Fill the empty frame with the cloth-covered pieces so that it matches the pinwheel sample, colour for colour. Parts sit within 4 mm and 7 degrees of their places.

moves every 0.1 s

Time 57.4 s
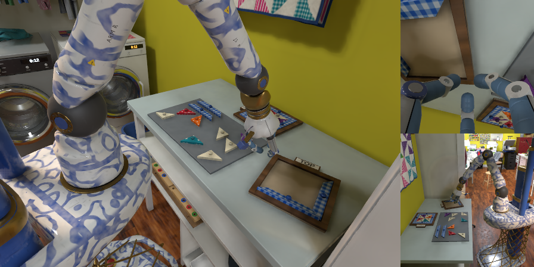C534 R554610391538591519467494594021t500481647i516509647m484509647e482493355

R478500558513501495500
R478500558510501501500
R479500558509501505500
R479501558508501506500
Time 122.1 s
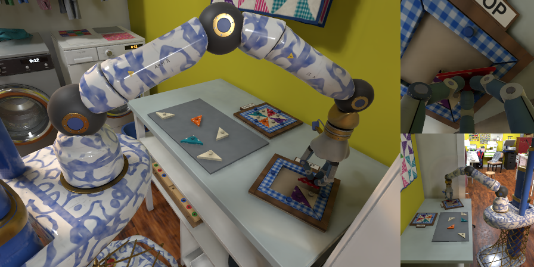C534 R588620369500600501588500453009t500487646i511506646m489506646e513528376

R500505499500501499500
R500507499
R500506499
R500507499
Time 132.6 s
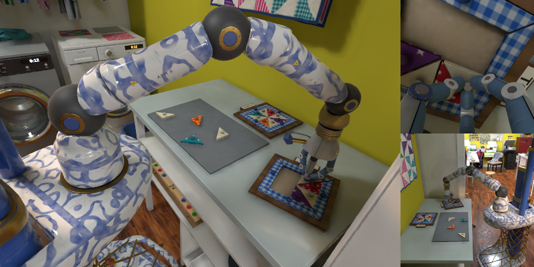C534 R588625377499600500566501575009t500488646i512506646m489506646e515528370

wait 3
Rt500502499i497499498m503498498
Rt500499500i499500500m501500500
Ri501500500m499501500
Rt500498500i501501500m498501500
Rt500498500i502501500m498501500
Rt500497500i503502500m497502500
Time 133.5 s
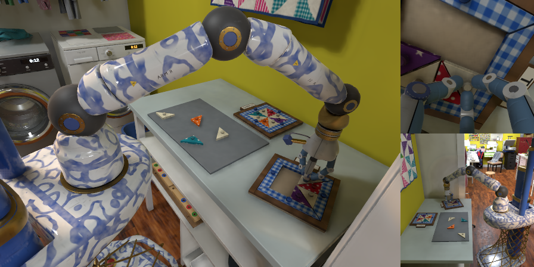C534 R588626377499600500566500575014t500485646i513507646m487507646e515529370

hold
hold
R500497500
R500490500
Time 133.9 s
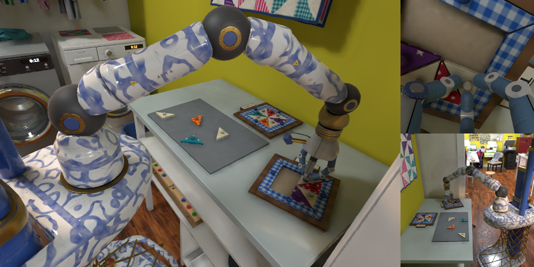C534 R588625377499600500566500575019t500483646i516509646m485508646e515528370

R498483502t500499500
R494479505500500499500
R487478512501499495500m499501500
R478478521502497489500
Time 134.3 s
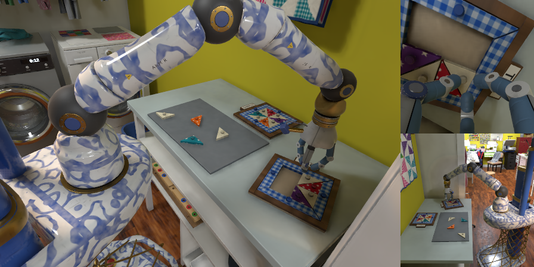C534 R584616381505600501565496575020t500482646i516509646m485509646e510521371

R467480530503493483500
R458484537504490478500
R452489542505486475500
R449494544505484475500
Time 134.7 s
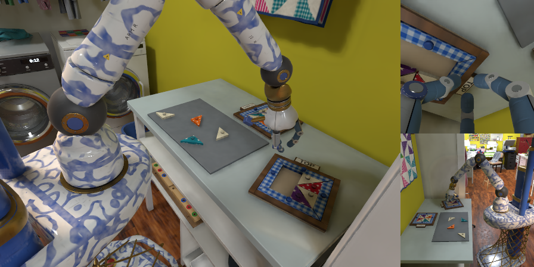C534 R567610397536593511547472584020t500482646i516509646m484509646e489500373

R449497545505484479500
R449499545504483485500
R451501544503483491500
R453501545501483497500
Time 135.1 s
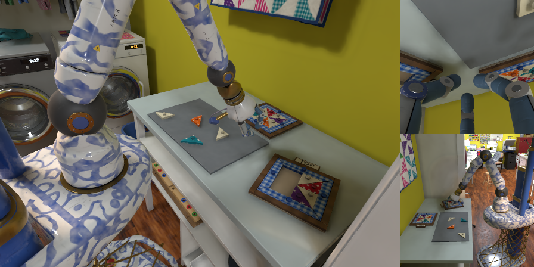C534 R548609413550583525521460589020t500482646i516509646m484509646e475492376

R453500546499483501500
R453500546498483502500
R452501546496483506500
R453502546491482511500
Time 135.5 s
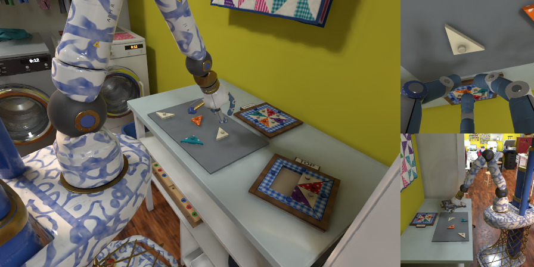C534 R525610435537587533497465594020t500482646i516509646m484509646e467490381

R457504544487483514500
R461507541483484516500e501511529
R467511535481486516500
R473514530481488516500
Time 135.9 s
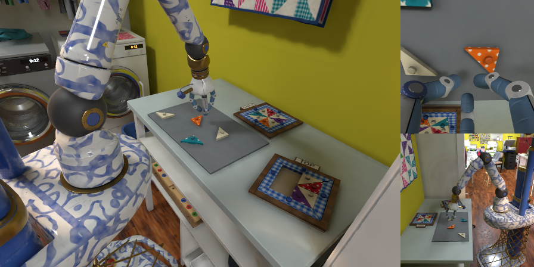C534 R508614450511598515481488597020t500482646i516509646m484509646e466494393

R480515522484492513500
R487515515489495509500
R492512509494498505500
R497508504497499502500
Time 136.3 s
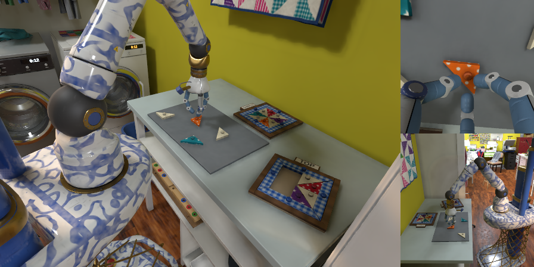C534 R503619455500600500476500597020t500482646i516509646m484509646e470502404

hold
R500501500
hold
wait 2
R500503499501500500500
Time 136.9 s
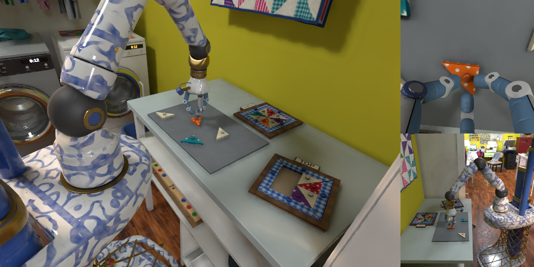C534 R502620456500600500475500597020t500482646i516509646m484509646e471503405

R500507499
R500509499
R500510499
R500508499
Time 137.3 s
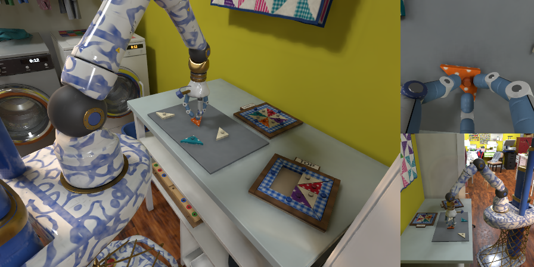C534 R502624455500600500475500597020t500482646i516509646m484509646e472504406

R500505500
R500502500
R500501500
hold
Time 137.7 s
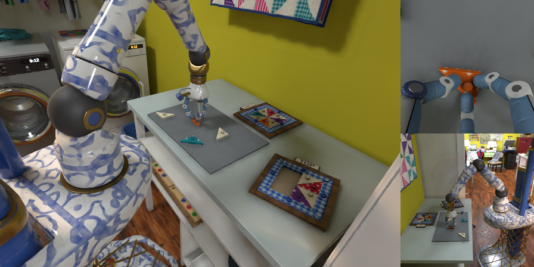C534 R502625455500600500475500597020t500482646i516509646m484509646e472505406

hold
Rt500502500i498499500m502499500
Rt500505500i496498500m504498500
Rm504498500
Rt500505500i496498500m504498500
Rt500505500i496498500m504497500
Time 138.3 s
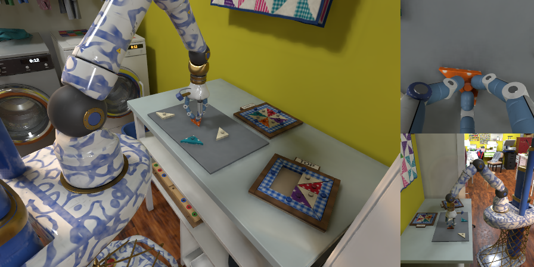C534 R502625455500600500475500597012t500487647i513507647m488507647e472505406

Rt500501500i499500500m501499500
Rt500503498i495497497m505497497
Rt500505497i493496496m507496496
Ri493496496
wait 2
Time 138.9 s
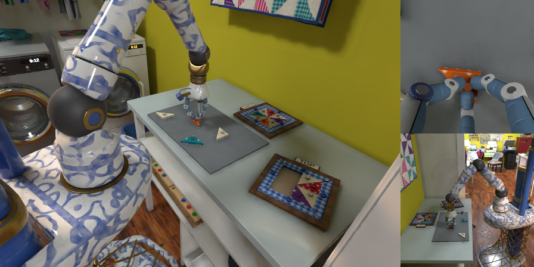C534 R502625455500600500475500597010t500488646i512506646m489507646e472505407

R500494500
R500487500
R501481498
R503478495
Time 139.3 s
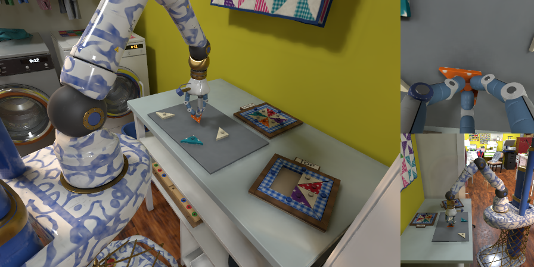C534 R503620455500600500475499597010t500488646i512506646m489507646e471503404

R509478489503501498500
R514480480506503495500
R521484469511508491500
R528487460515513487500
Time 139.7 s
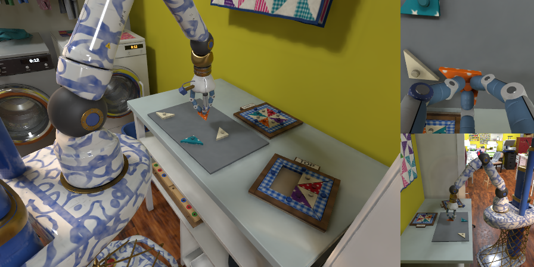C534 R510612445510599512483489598010t500488646i512506646m489507646e468495394

R533491453518517485500
R535495450518520484500
R536498449517522485500
R536500450514523487500
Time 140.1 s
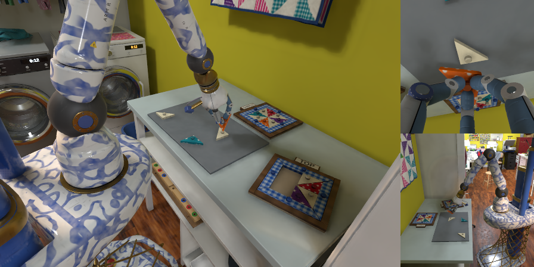C534 R526610425537588530507465594010t500488646i512506646m489507646e466489378

R537500450509523491500
R537500451506523496500
R538500450504523501500
R538500450503522504500
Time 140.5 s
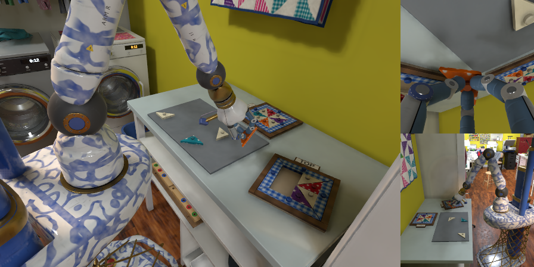C534 R541609407549584524531457585010t500488646i512506646m489507646e471489371

R538501451501522509500
R538503452499522515500
R537506456498522521500
R533509460497521525500
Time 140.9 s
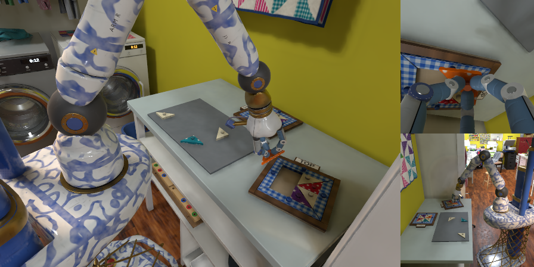C534 R558612385531595509569471567010t500488646i512506646m489507646e480494369

R527512468497517525500
R522514474497514523500
R516514481497509518500
R510513488498505511500
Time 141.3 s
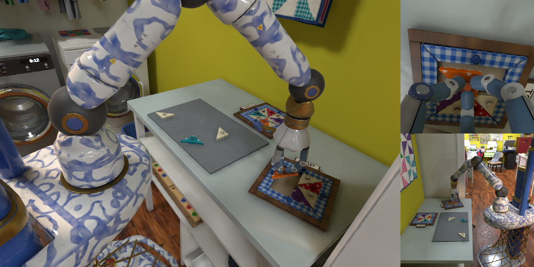C534 R566617376504600502584495555010t500488646i512506646m489507646e497506372

R504509494499502505500
R501505498
R500502500
R500501501
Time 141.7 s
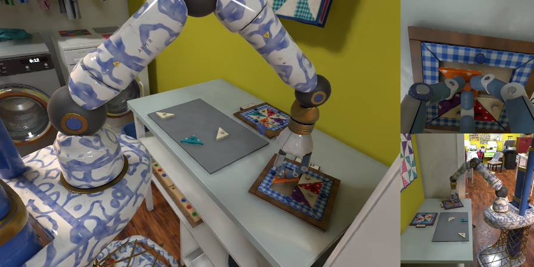C534 R567619374500600501585500553010t500488646i512506646m489507646e501510372

hold
Ri495496497
hold
R499502500
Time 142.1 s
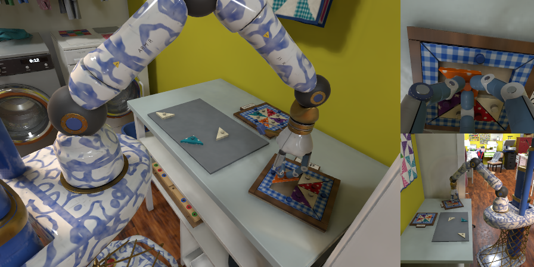C534 R567620374500600501585500553010t500488646i512506646m489507646e501510372

R499505500
R499506500
R499506500
R499507500
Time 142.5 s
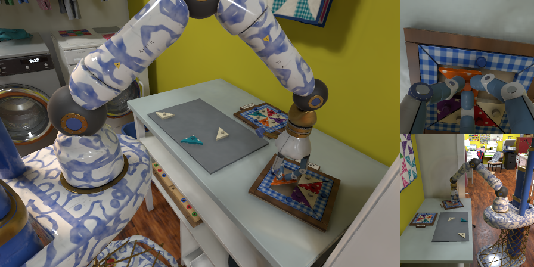C534 R566622374500600501585500553010t500488646i512506646m489507646e502511372

R500508500
R499507499
R497505498
R497503498
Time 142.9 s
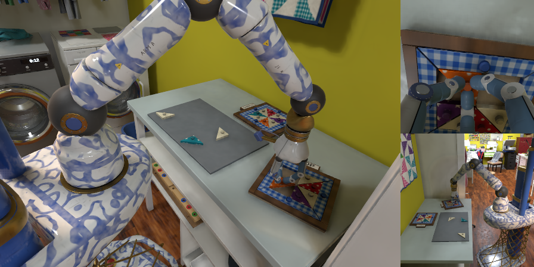C534 R566625374500600501585500553010t500488646i512506646m489507646e503512372

R499503499
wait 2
Rt500503498i496498498m504497497
Rt500501499i498499499m501499499
Rt500499500i501500500m499500500
Rt500499500i501501500m499501500
Rt500498500i502501500m498501500
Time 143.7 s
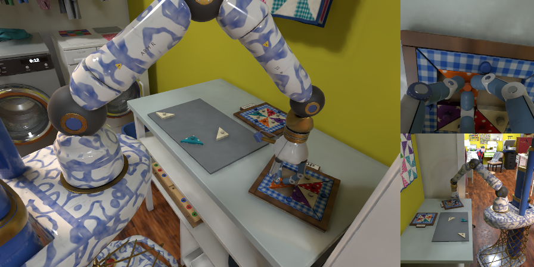C534 R565626373500600501585500553012t500487646i513507646m487507646e503512372

Rt500497500i502501500m498501500
Rt500496500i504502500m497502500
Rt500496500
R500499500i502501500
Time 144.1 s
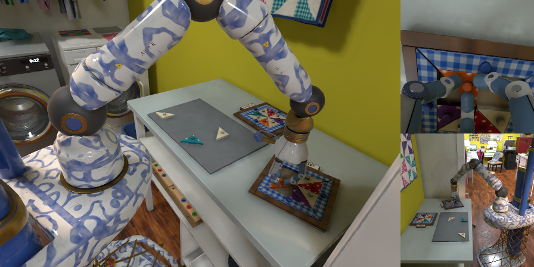C534 R565626373500600501585500553019t500483646i516509646m485509646e503512372

R500493500
R500487501
R497481505i499500500
R494477510501499498500
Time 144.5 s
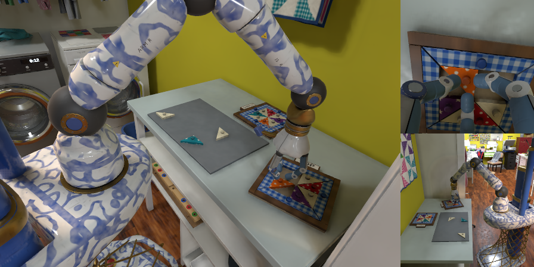C534 R565620375500600501585499553020t500482646i516509646m484509646e501509372

R487477519502498492500
R480479529503497485500
R472483540505494478500
R468487547506491474500
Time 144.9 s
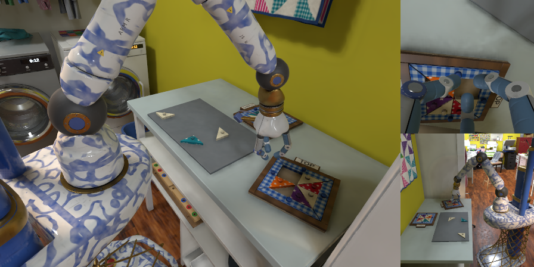C534 R556612388525597508578475558020t500482646i515509646m484509646e485497373

R465491551507489477500
R465495553507488484500
R466499554504488493500
R468502553500487502500
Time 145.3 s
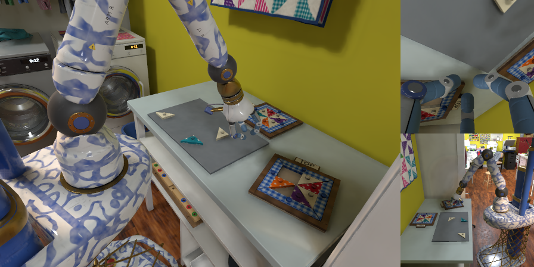C534 R541610411540589520560457568020t500482646i515509646m484509646e472490375

R471506550496487512500
R475509543491489518500
R480512536487491521500
R485515530485493521500e518524538
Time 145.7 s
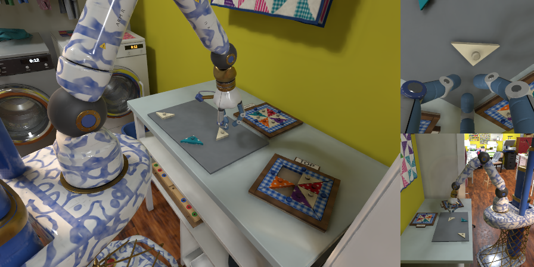C534 R531614426518598513557479580020t500482646i515509646m484509646e473494387

R490515521488495517500e518523532
R493514514492497511500
R496509506496499506500
R499506502499500502500
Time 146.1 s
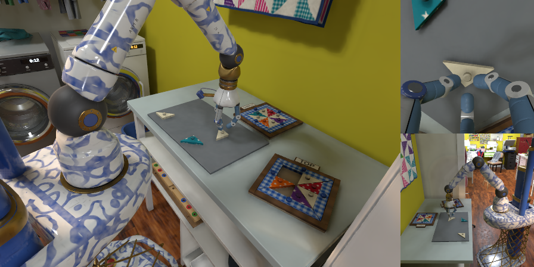C534 R527619432500600500555500584020t500482646i515509646m484509646e478502398

hold
hold
hold
R500503500
R500507500
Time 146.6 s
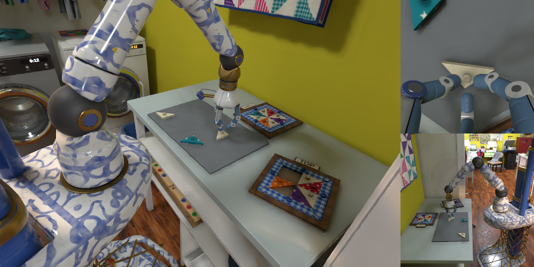C534 R527620432500600500555500584020t500482646i515509646m484509646e479503398

R500510499
R500510499500500499500
R500508500
R499505500
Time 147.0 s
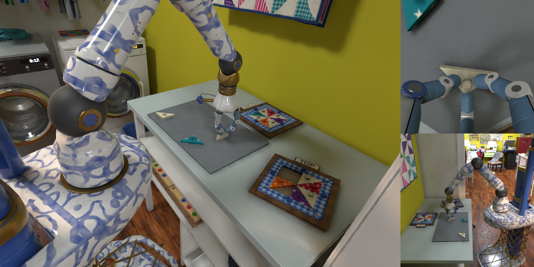C534 R527624432500600500555500584020t500482646i515509646m484509646e480504399

R500503500
R500501500
hold
hold
Rt500504500i496498500m503498500
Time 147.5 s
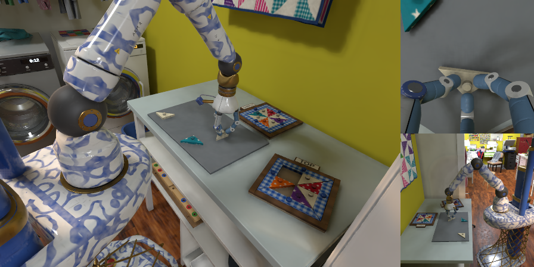C534 R527625432500600500555500584020t500482646i515509646m484509646e480505400

hold
Rt500504500m504498500
Rt500504500i496498500m504498500
Rt500504500i496498500m504498500
Rt500500499i499499500m501499500
Rt500503498i495497497m505497497
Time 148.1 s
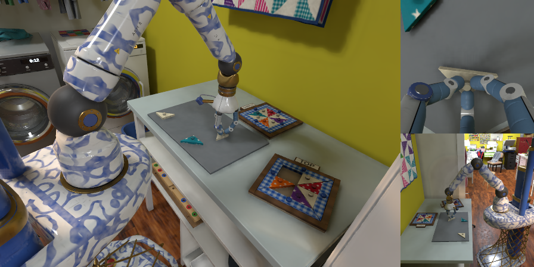C534 R527625432500600500555500584011t500487647i511507647m488507647e480505400

Rt500505498i494496496m507496496
Rt500505498m506496496
hold
hold
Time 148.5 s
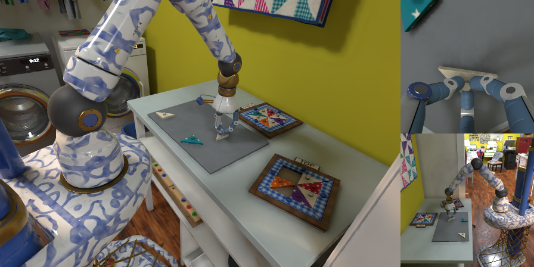C534 R527625432500600500555500584009t500487646i511506646m489507646e480505400

R500493500
R500487499
R501481498
R502479496
